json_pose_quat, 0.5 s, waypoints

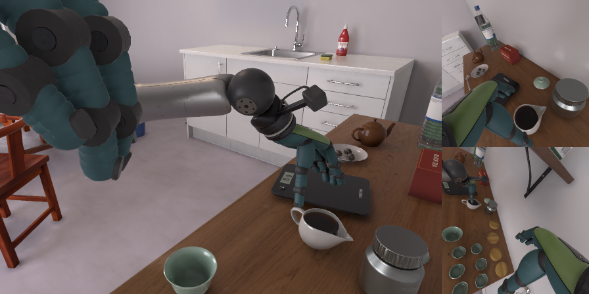R 595 0 361, 0 0 -100, 91 42 0, 96, tips 15 -12 123, 21 106 124, 4 106 125, -13 107 122, -28 104 102. L 758 404 118, 28 -20 -94, -56 -83 1, 96, tips 15 12 123, 21 -106 124, 4 -106 125, -13 -107 122, -28 -104 102. Camera 733 -75 408, -29 86 -42, 95 32 0
{"right": {"position": [0.595, 0.000, 0.361], "rotation": [0.000, 0.538, 0.843, 0.000], "gripper": 0.096, "thumb": [0.015, -0.012, 0.123], "index": [0.021, 0.106, 0.124], "middle": [0.004, 0.106, 0.125], "ring": [-0.013, 0.107, 0.122], "little": [-0.028, 0.104, 0.102]}, "left": {"position": [0.758, 0.404, 0.118], "rotation": [0.054, 0.942, -0.287, 0.165], "gripper": 0.096, "thumb": [0.015, 0.012, 0.123], "index": [0.021, -0.106, 0.124], "middle": [0.004, -0.106, 0.125], "ring": [-0.013, -0.107, 0.122], "little": [-0.028, -0.104, 0.102]}}

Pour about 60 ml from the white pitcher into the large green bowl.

{"left": {"position": [0.761, 0.402, 0.113], "rotation": [0.053, 0.942, -0.286, 0.166]}}
